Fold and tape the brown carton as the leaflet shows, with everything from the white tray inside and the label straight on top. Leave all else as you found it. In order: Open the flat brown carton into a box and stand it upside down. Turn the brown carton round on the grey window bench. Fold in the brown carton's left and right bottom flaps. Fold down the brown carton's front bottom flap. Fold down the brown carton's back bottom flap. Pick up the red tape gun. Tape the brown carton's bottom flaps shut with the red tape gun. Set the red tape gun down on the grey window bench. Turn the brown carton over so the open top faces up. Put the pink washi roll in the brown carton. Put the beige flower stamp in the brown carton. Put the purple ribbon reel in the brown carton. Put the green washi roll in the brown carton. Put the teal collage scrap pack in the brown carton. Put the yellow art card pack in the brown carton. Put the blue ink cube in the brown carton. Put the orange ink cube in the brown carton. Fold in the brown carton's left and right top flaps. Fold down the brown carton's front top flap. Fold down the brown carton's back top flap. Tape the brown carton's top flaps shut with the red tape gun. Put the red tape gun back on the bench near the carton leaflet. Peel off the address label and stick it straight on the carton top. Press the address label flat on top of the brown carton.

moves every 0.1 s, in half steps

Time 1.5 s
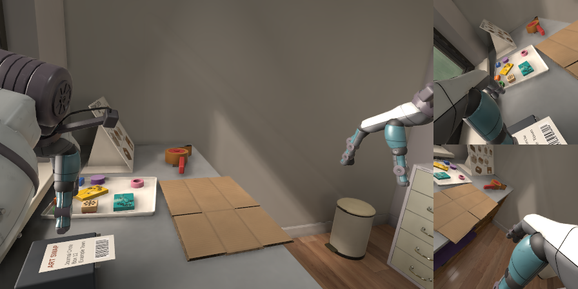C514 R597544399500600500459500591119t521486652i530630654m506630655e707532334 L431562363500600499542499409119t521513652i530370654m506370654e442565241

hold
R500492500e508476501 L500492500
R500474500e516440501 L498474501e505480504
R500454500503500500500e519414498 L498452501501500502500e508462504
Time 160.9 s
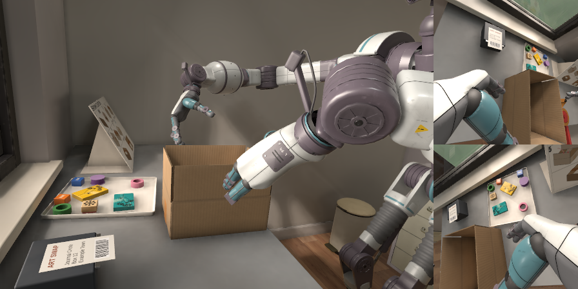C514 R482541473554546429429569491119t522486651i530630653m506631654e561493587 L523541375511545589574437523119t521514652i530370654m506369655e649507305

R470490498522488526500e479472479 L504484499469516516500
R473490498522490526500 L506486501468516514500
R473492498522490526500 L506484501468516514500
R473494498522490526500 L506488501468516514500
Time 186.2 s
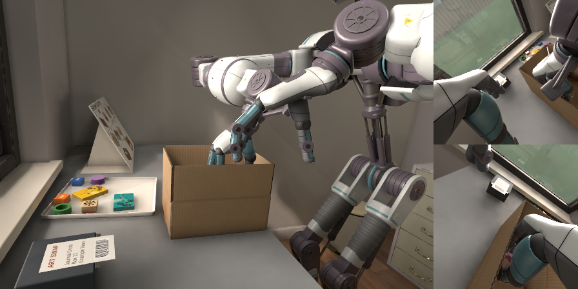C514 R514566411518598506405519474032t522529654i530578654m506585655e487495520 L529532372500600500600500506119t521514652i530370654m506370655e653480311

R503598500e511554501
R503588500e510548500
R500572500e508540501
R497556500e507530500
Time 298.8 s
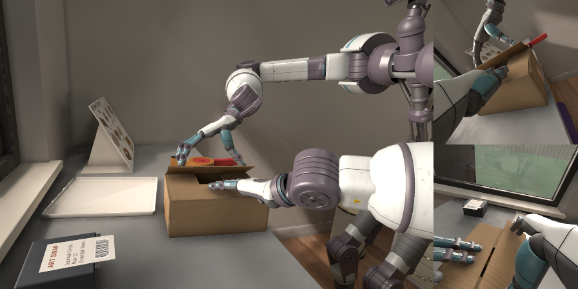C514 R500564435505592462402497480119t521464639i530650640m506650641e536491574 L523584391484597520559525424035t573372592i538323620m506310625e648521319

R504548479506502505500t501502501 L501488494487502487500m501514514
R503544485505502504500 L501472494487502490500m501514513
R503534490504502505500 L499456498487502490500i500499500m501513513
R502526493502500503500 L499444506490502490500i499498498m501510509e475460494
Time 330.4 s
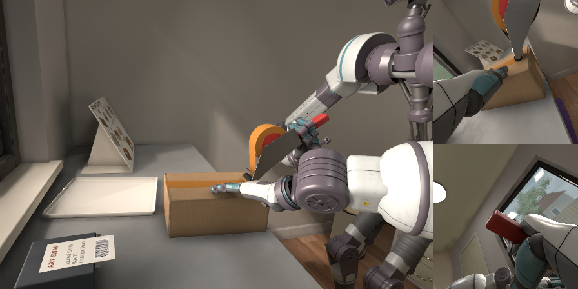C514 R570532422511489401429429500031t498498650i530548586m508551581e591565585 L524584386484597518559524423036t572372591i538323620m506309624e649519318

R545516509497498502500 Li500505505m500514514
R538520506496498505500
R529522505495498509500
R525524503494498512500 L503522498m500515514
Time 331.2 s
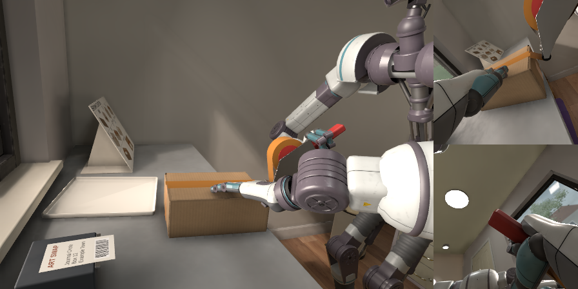C514 R584540425514486402445416504030t495499649i530550586m507549580e591564586 L524584386484597519559524423035t572372591i538323620m507309624e649519318

R514520502496500518500m498505504
R511522501498498517500m499505503
R507522500500498513500m501506502 Li499504504
R504522499501498512500 Lm500516517
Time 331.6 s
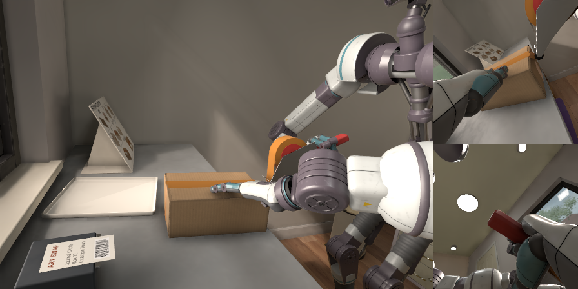C514 R587544426515484402454412507030t494499649i529550586m506550581e590564584 L524584386484597519559524423036t572372591i538323620m506309624e649519318

R499522498500500513500 Lm500517517
R493518498498500514500t496501499m501499499
R486516495499500518500m502499498
R482510493499498521500e469488486 Lm500516516
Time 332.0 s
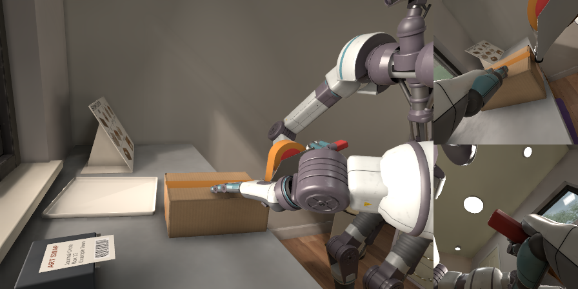C514 R586548426516484403462408509029t491500648i529549585m508548579e588564583 L524584386484597519559525423035t572372591i538323620m506310625e649519318

R486506495m502501499e474490489
R493502498500500507500m500503501e486494495 Li499503503
Rm499506502e492496499 Lm499516515
hold
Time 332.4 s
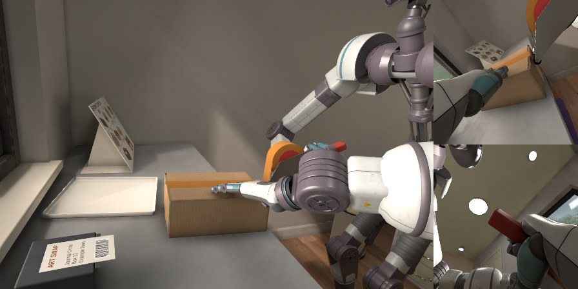C514 R585549425517483403466406510028t490500648i529549585m509548579e586563581 L524584386484597519559525423035t572372591i537323620m506309625e649519318

hold
R492506499t497501499m499503502 Lm500517516
R490512500502498506500m498504503
R490514500m498505503 Lm500518517
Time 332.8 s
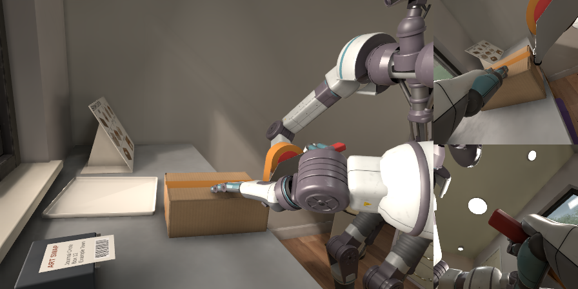C514 R585550425517484403466407510028t488501648i529549586m508548579e586564582 L524584386484597518559524423035t572372591i537323620m506310625e649519318

R489514499m498506503 Li500503503
R490510497501498504500
R490506497m500506503 Li500503504m501518517
R488500497501496504500
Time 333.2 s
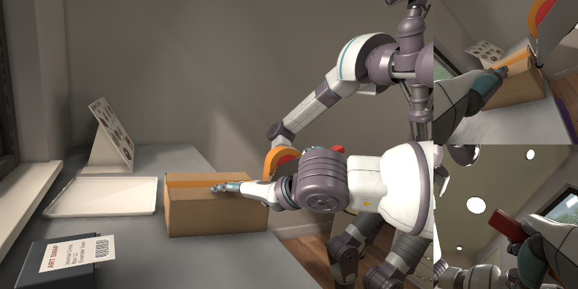C514 R584553426516484403464407510028t487501647i529550586m507549580e587564581 L524584386484597518559524423035t572372591i537323620m506310625e649519318

R488496497502496503500 Li501503504
R485490497502498503500 Li501502503
R484486495503498500500 Lm501519518
R478478494502496496500 Li500501502
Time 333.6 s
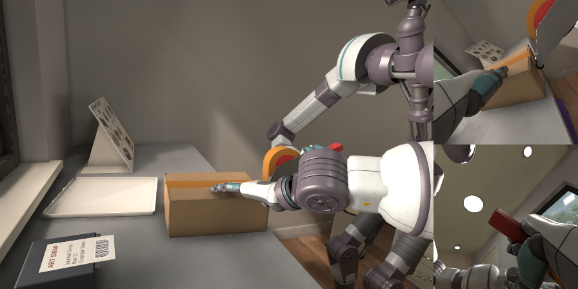C514 R582551425516484403460409508028t487501647i530550586m507549580e587564582 L524584386484597518559524423036t572372591i538323620m506310625e649519318

R471470495504496492500 Li500501501
R464462492506498488500e485486504 Li500502502m500519518
R458454492505498484500e487486503 Li500503503
R457454490505498484500e490490503 Li500501501m500519518
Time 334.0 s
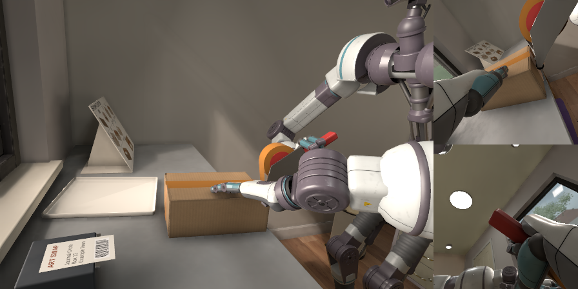C514 R577544424514485402447416505028t487501647i530550587m507548580e587563583 L524584386484597519559525423035t572372591i538324621m506310626e649519318

R455456491507498482500e491492502
R457460490507498482500e493494500
R457462490505500484500e493496498 Li500500499
R457466490506500485500 Li500500499
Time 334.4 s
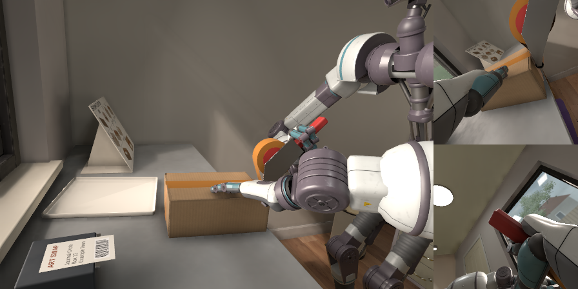C514 R570537422512486402433426502028t487501647i530550587m507548580e589564584 L524584386484597519559525423035t572372591i538324621m506310626e649519318

R460470490506500485500 Li500500498
R472480494 Li500500498
Li500499497
R493496498500498510500 Li501498496
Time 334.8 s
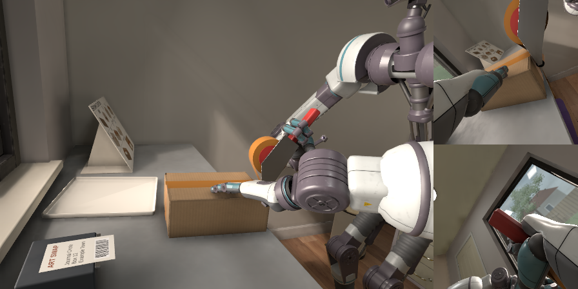C514 R564532421510488401424435500028t487501647i530550587m507548580e591566583 L524584386484597519559525423035t572372591i537324621m506310626e649519318

Li501498494
Li501497493
R497498500 Li501496492
R515502509 Li500500501
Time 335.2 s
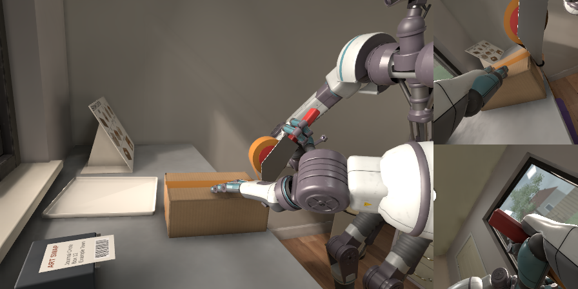C514 R564532421510488401424436500028t487501647i530550587m507548580e591566583 L524584386484597518559525423037t572372591i538320614m506310625e649519318

R534508522502498509500 Li499500502
R548510529 Li499503505m500520519
R550508532e512482536 Li499502503
R546498540500500507500e510474543 Li500502503m500521519
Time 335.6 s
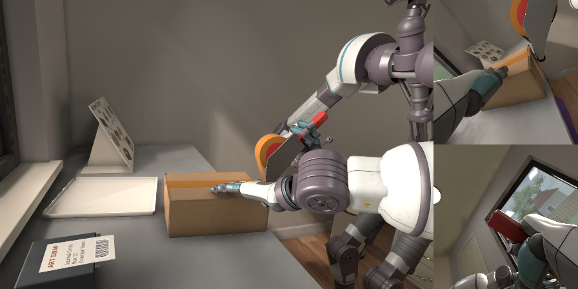C514 R573534427511488401425434500029t487501647i529550586m507550581e595564590 L524584386484597518559525423036t572372591i538322618m507309625e650519318

R541484550499500508500e509464551 L503518500
R535470562500498513500e505448562 L498494507
R528462569501498514500e500436568 L494470512
R513464566505502516500e497430565 L491452512
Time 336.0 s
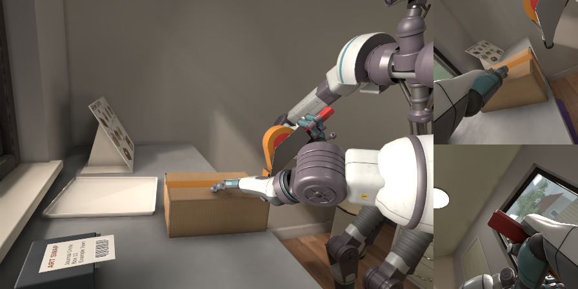C514 R580530437511488401428430501029t487501647i529550586m507550581e597554602 L523582387485597518559523423033t572372591i538323619m506315631e648518318

R494478555509504518500e494432558 L494446505m500514511
R471504538515508519500e493444543 L498446491m500503503
R450530521522512519500e492458529 L506454478m500488490
R433548508529516518500e493470518 L509464463m500483485
